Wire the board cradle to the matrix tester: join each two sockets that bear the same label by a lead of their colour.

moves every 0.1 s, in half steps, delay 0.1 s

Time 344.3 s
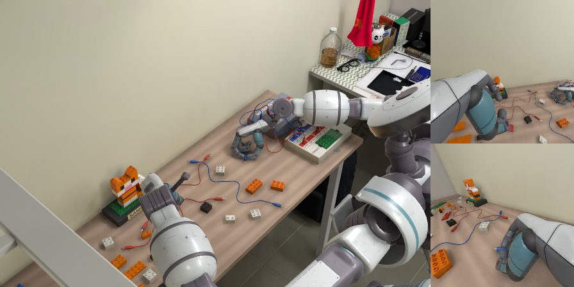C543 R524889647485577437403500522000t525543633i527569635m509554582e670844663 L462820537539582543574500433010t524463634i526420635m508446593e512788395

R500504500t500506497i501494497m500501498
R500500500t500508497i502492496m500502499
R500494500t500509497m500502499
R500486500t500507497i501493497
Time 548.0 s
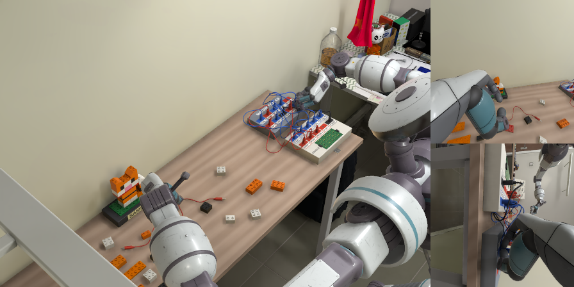C543 R580877719418555514478492403000t523545633i527569636m509554582e707823666 L462821538539582543574500433006t524460633i526423635m509445593e512786395

R500498500t501495500i499507499m500500508
Rt500495501i499507501m500501507
Rm500499504
Rt500499500i500501500m500500503
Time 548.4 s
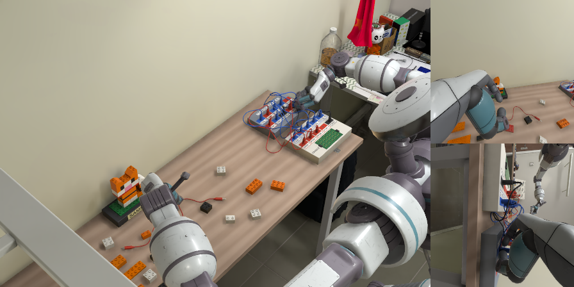C543 R580876719418555513479492403006t524539633i526577635m509554592e707823666 L462820538539582543574500433006t524460633i526423635m509445593e512786395

Ri500499500
Rt500501500
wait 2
R500500500
R498490501
R498478501
R497470502
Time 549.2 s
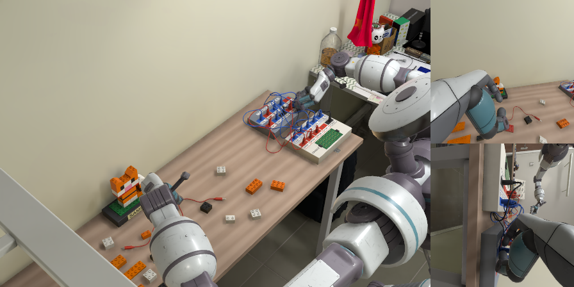C543 R580875720418555514479492403005t524540633i526576635m509554593e707822666 L462821538539582543574500433006t524460633i526423635m509445593e512786395

R497468502t500501500i500498500
R497474502t500504500i501495500
R497482502t500504500i501495500
R498490501t500504500i501495500
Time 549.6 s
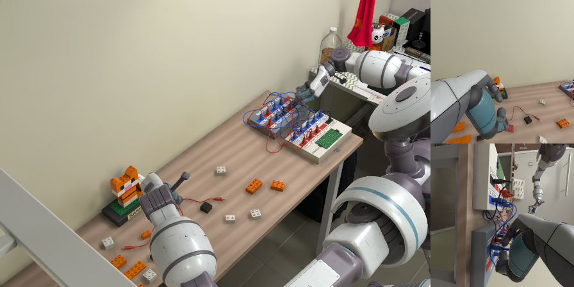C543 R579869720418555514478492403001t524542633i527573636m509554593e707820666 L462821538539582543574500433006t524460633i526423635m509445593e512786395

Rt500503500i500495500
Rt500503500i500495500
Rt500504500i501495500
Rt500504500i501495499
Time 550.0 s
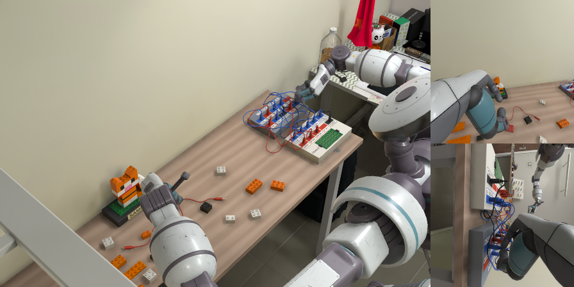C543 R579868720418555513479492403000t524546633i527567636m509554593e707820666 L462821538539582543574500433006t524460633i526423635m509445593e512786395

Rt500504500i501495499
R498504501t500505499i500499499
R498508501t500502498i500498498
R498514501t501506496i501493496m500500497
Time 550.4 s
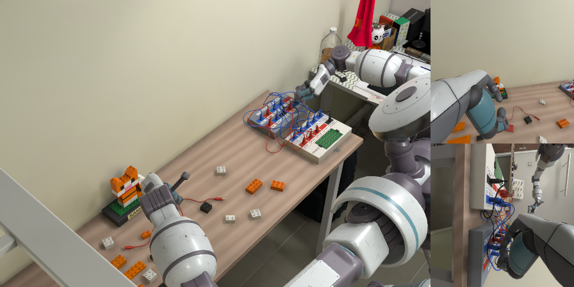C543 R579868720418555514478492403000t524549634i528566636m509554593e707820666 L462820538539582543574500433006t524460633i526423635m509445593e512786395

R500518500t502510494i502488493m500499496
R500520500t503515492i503485491m500499496
R498524501t503516492i503485491m500500496
R499528503m500500496
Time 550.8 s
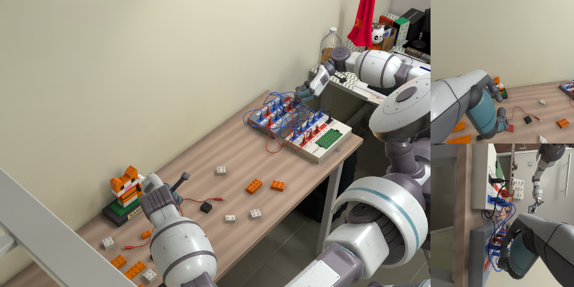C543 R579869720418555514479492403000t523549633i528565635m509554589e707821666 L462820537539582543574500433006t524460633i526423635m509445593e512786395

R499530503t504514492m500500496
R500534504t504514492m500500496
R498536505m500500496
R498538505
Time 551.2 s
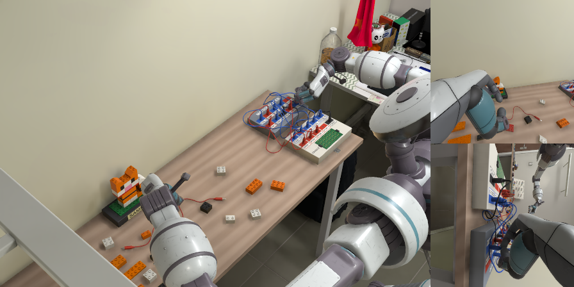C543 R579870720417555514478492403000t522550632i528566635m509554583e706822666 L462820537539582543574500433006t524460633i526423635m509445593e512786395

Rm500501497
hold
hold
R499516503m500501498
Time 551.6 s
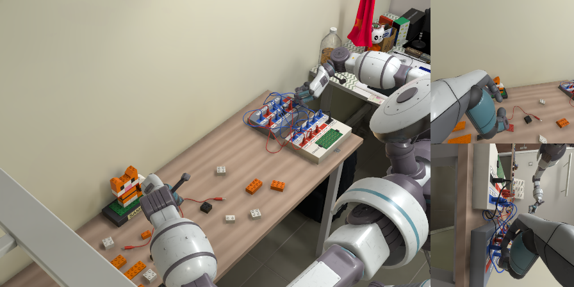C543 R579870720417555514478492403000t522550632i528566635m509555580e706822666 L462820537539582543574500433006t524460633i526423635m509445593e512786395

R500500500m500501499
R498498501t504508495i502491494m500500502
Rt502498499i499503498m500500507
R500500500t502490502i498511500m500497510
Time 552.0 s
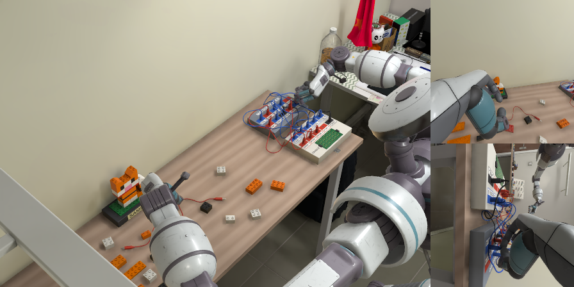C543 R579869720418555514478492403000t523549632i529566634m509555582e707821666 L462821538539582543574500433006t524460633i526423635m509445593e512786395

Rt502489502i497512501m500499510
Rt501490501i498509501m500500507
Rt500497500i499503501
hold
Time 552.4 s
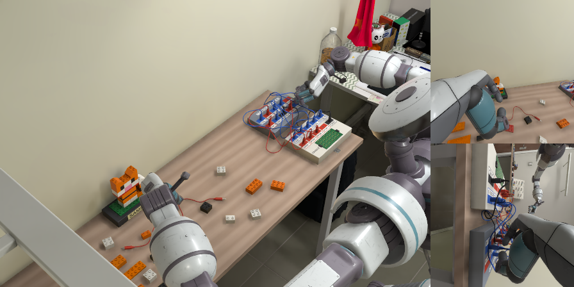C543 R579869720418555514479492403007t524539633i526578636m509554593e707821666 L462820538539582543574500433006t524460633i526423635m509445593e512786395

Ri500499500
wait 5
R504500500
R507502501
R507510501
R503520501
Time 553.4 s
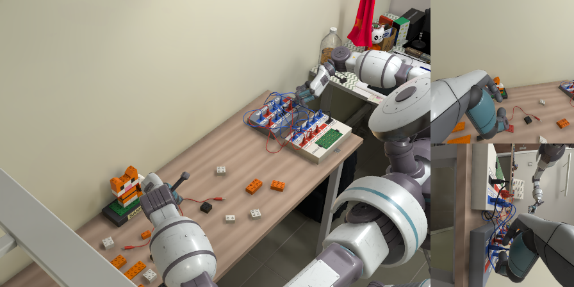C543 R580869720418555514479492403007t524539634i526577635m509554593e708821666 L462820538539582543574500433006t524460633i526423635m509445593e512786395

R500526500
R500526500
R500516500
hold
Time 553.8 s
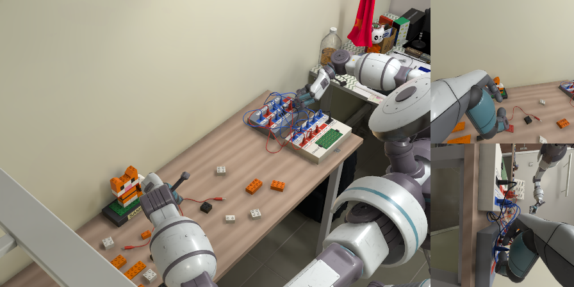C543 R580875720418555513479492403007t524539634i526577635m509554593e707823666 L461821538539582543574500433006t524460633i526423635m509445593e512786395

R501500502
Rt500503500i501496500
Rt500505500i501495500
Ri501495500
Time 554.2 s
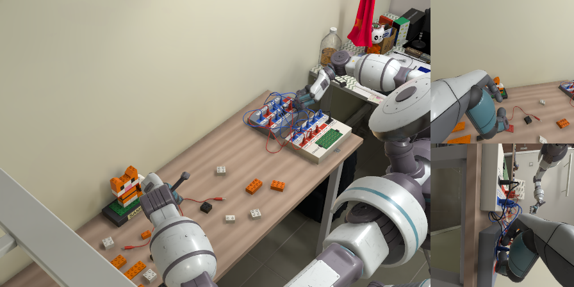C543 R580875720418555513479492403002t524541634i527574635m509554593e707823666 L462820538539582543574500433006t524460633i526423635m509445593e512786395

Rt500504500i500495500
Rt500503500i499500500
R500500500t500499499i500499499
Rt500504497i501494497m500500498
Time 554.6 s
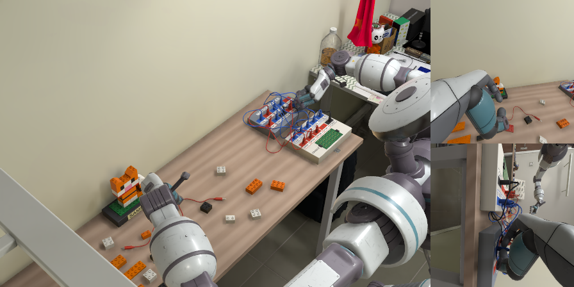C543 R580875720418555514479492403000t524544634i527572636m509554593e707823666 L462820538539582543574500433006t524460633i526423635m509445593e512786395

Rt501509494i502488494m500499496
Rt502514493i503486492
Rm500500496
Rt502514494i503487493m500500496
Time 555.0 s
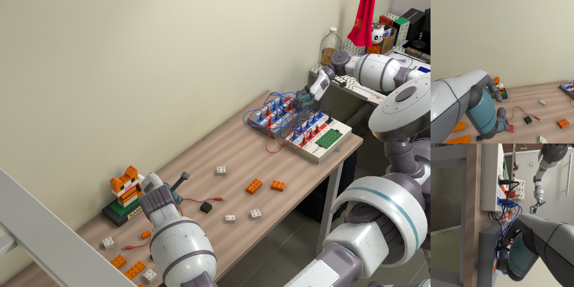C543 R580875720418555514479492403000t525545632i528570635m509554588e707823666 L461821538539582543574500433006t524460633i526423635m509445593e512786395

Rt502512495i502488494m500500496
Rt501508496i500491495m500500496
Rt501509496i500490495m500500496
Rt501506497i500492496m500500496
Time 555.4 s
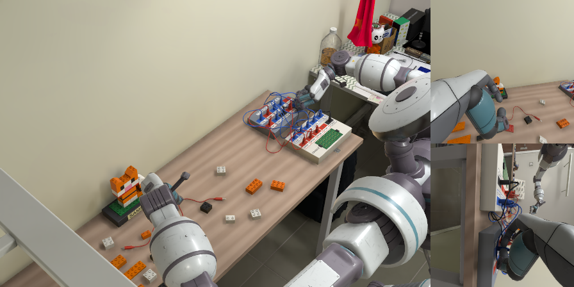C543 R580875720418555514478492403000t524546633i528570635m509554583e707823666 L462821538539582543574500433006t524460633i526423635m509445593e512786395

Rm500500497
Rm500501498
Rm500502498
Ri501493497
hold
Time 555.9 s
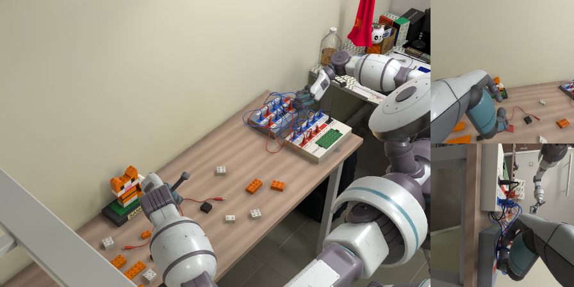C543 R580875720418555514479492403000t524545633i527570635m509556579e707823666 L462821538539582543574500433006t524460633i526423635m509445593e512786395

hold
R500498500
R500494500t501507497i502492496
R500490500
R500486500t501509496i502491495
R500484500t501510495i502490494
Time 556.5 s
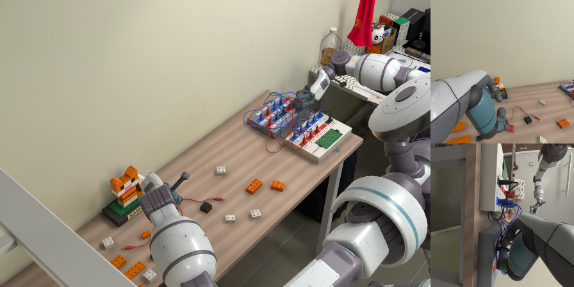C543 R580874720418555513478492403000t525545633i528570636m509556579e707822666 L461821538539582543574500433006t524460633i526423635m509445593e512786395

R500484500t501512494i502488493
R499488498t501513493i501486492
R499490498t501510496i500490495
R500490500t501507497i501493497m500500499
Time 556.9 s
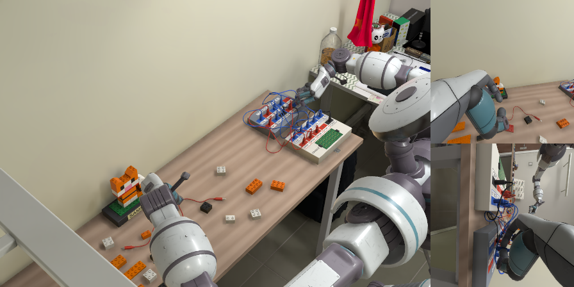C543 R580871720418555514478492403000t524545633i527570635m509556579e708821666 L462820538539582543574500433006t524460633i526423635m509445593e512786395

R500490500
R500490500
R500492500
hold
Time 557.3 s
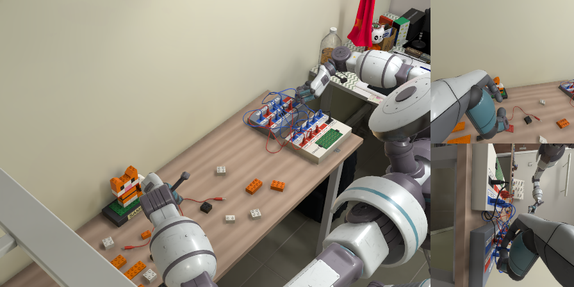C543 R580868720418555514479492403000t524545633i527570636m509556578e708820666 L462821538539582543574500433006t524460633i526423635m509445593e512786395

hold
R500500500
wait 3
Rt501506497m500500501
Ri501494497
Rt501505498
hold
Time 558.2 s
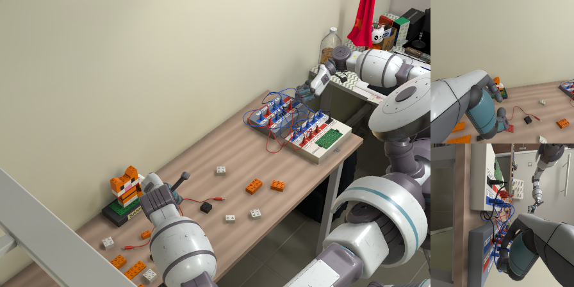C543 R580868720418555514479492403000t524545633i527570636m509556579e708820666 L462821538539582543574500433006t524460633i526423635m509445593e512786395

hold
R502484499501500502500
R503468498501500506500
R504454500500500509500
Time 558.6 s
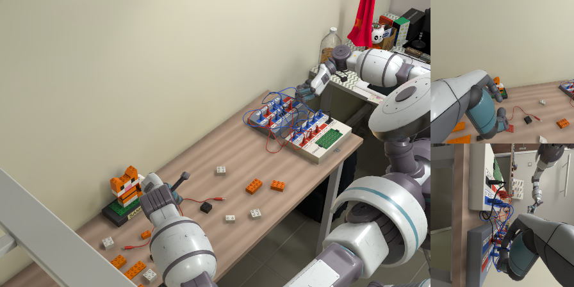C543 R580865720417553514479492403000t524545633i527570636m509556579e709819666 L461821538539582543574500433006t524460633i526423635m509445593e512786395

R507454501500500509500
R515462510501500506500
R523478521500500504500e509486500
R530490529t501506497
